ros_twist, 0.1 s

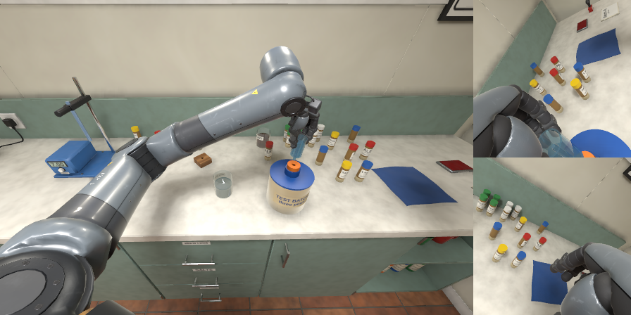R 520 -313 376, 0 0 -100, 100 0 0, 96, tips 17 -13 122, 29 106 123, 6 107 125, -18 107 121. L 596 20 261, 0 0 -100, -86 51 0, 26, tips 17 -25 123, 25 -69 125, 6 -66 124, -14 -42 57. Head 21 39. Camera 130 31 544, 73 28 -62, 36 -93 0

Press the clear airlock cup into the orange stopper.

right_twist: {linear: {x: 0.000, y: 0.000, z: 0.000}, angular: {x: 0.00, y: 0.00, z: 0.00}}
right_gripper: {position: 0.096}
right_thumb: {thumb_x: 0.000, thumb_y: 0.000, thumb_z: 0.000}
right_index: {index_x: 0.000, index_y: 0.000, index_z: 0.000}
right_middle: {middle_x: 0.000, middle_y: 0.000, middle_z: 0.000}
right_ring: {ring_x: 0.000, ring_y: 0.000, ring_z: 0.000}
left_twist: {linear: {x: 0.007, y: 0.003, z: -0.024}, angular: {x: -0.13, y: 0.03, z: 0.00}}
left_gripper: {position: 0.011}
left_thumb: {thumb_x: 0.000, thumb_y: 0.000, thumb_z: 0.000}
left_index: {index_x: 0.000, index_y: 0.000, index_z: 0.000}
left_middle: {middle_x: 0.000, middle_y: 0.000, middle_z: 0.000}
left_ring: {ring_x: 0.000, ring_y: 0.000, ring_z: 0.000}
head: {pan: 0.00, tilt: 0.00}
